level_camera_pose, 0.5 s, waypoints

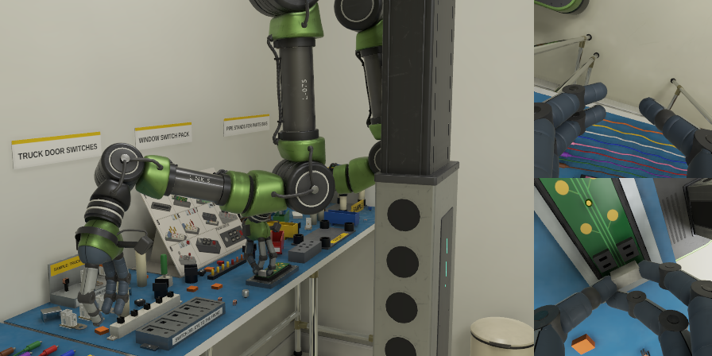R -26 513 1589, 9 98 -19, 67 -20 -72, 2, tips 0 -13 143, 12 21 147, -12 -9 139. L -272 362 918, 0 100 0, -25 0 -97, 29, tips 0 24 145, 12 -23 146, -12 -23 146. Base. Camera 545, 0 16 99, 100 1 0
R494628647509598481567480428002t500500500i500500500m500500500 L432590479500600500475500403029t500500500i500500500m500500500 B500500500

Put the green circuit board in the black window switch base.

R494629647508598481567481428000t500524488i500461478m500490493
